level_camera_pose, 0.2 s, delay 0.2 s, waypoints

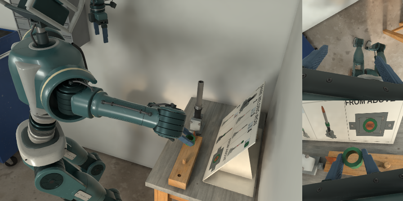R 151 794 865, 76 65 -6, -9 1 -100, 42. L -248 498 1278, 0 100 0, 48 0 -88, 110. Base. Camera 894, -1 57 82, 100 1 0
R538699466576565494491501400042 L438624570500600500548500412110 B500500500

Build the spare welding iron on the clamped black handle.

R540676476576565502501501400032
